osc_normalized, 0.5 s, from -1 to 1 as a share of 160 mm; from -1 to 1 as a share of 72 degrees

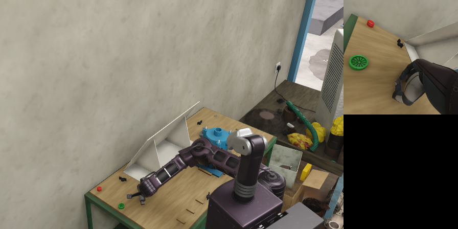R 556 38 10, 2 -1 -100, 92 -39 3, 7, tips 15 24 91, 15 51 92, 5 37 58, -8 34 52, -17 33 48. Base. Camera -449 673 1238, 66 -51 -54, -59 -81 5

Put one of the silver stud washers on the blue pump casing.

[-0.003, -0.024, 0.155, 0.000, 0.000, 0.000, 1.00, 0.000, 0.000, 0.000, 0.000, 0.000, 0.000, 0.000, 0.001, -0.026, 0.001, -0.001, -0.016, -0.004, 0.001, -0.019, 0.000, 0.000, 0.000]
